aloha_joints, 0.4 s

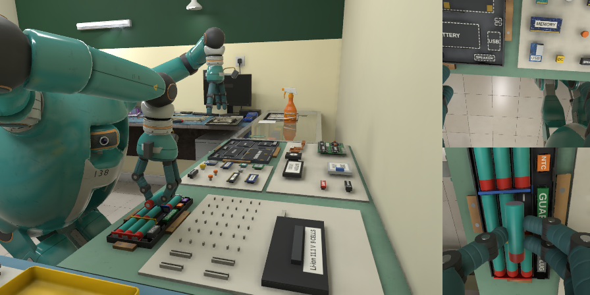R joints 122 74 -88 130 104 -79 80, 371 -162 61, -10 0 -99, 99 0 -10, 12, tips 0 -16 145, 12 14 146, -12 14 146. L joints 105 104 -49 126 -62 102 -35, 366 312 204, 0 0 -100, 0 -100 0, 126, tips 0 75 145, 12 -74 147, -12 -74 147. Torso joints 372. Base. Camera 700 -738 327, -28 93 -24, 96 28 -2
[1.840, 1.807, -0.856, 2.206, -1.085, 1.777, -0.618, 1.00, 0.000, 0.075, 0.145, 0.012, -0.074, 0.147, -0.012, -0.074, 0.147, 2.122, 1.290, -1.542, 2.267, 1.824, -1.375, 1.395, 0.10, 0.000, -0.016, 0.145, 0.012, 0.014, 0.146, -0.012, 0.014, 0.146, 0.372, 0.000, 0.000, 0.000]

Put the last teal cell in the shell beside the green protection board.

[1.838, 1.805, -0.857, 2.202, -1.085, 1.777, -0.620, 1.00, 0.000, 0.075, 0.145, 0.012, -0.074, 0.147, -0.012, -0.074, 0.147, 2.122, 1.288, -1.542, 2.262, 1.826, -1.377, 1.393, 0.00, 0.000, -0.003, 0.140, 0.012, 0.006, 0.143, -0.012, 0.005, 0.142, 0.372, 0.002, 0.001, 0.000]
